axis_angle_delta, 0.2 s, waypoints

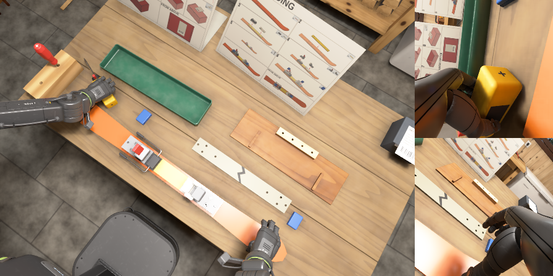R 493 -320 152, 0 0 -100, 100 0 0, 74, tips 13 -4 105, 18 83 105, 3 83 106, -11 83 102, -23 81 89. L 590 384 20, 20 49 -85, -93 37 0, 36, tips 13 -15 104, 17 -63 105, 4 -63 106, -10 -64 102, -23 -59 92. Base. Camera 474 -145 972, 20 12 -97, 58 -81 2

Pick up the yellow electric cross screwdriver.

right position: 0.0 0.0 0.0; gripper: 7.4; thumb: 0.0 0.0 0.0; index: 0.0 0.1 0.0; middle: 0.0 0.0 0.0; ring: 0.0 0.0 0.0; little: -0.1 0.2 -0.1
left position: 0.0 0.1 1.5; rotation: -0.34 -0.03 0.94 0.1; gripper: 2.1; thumb: 0.4 -3.6 -1.3; index: 0.0 2.1 -0.6; middle: 0.0 1.4 -0.4; ring: 0.0 0.5 -0.1; little: 0.0 0.3 0.0
base: 0.0 0.0 0.0
